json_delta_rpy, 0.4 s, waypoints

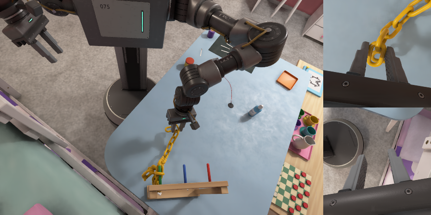R 368 -194 360, 16 37 -91, 99 -12 12, 36. L 518 234 81, 25 -3 -97, 17 -98 8, 28. Base. Camera 774 89 793, -45 10 -89, 4 99 9

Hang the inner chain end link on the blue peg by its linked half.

{"right": {"position": {"x": 0.1, "y": -0.2, "z": 0.0}}, "left": {"position": {"x": 16.5, "y": 0.4, "z": 43.8}, "rotation": {"roll": -2.5, "pitch": -24.3, "yaw": -7.4}, "grip": 0.00}}
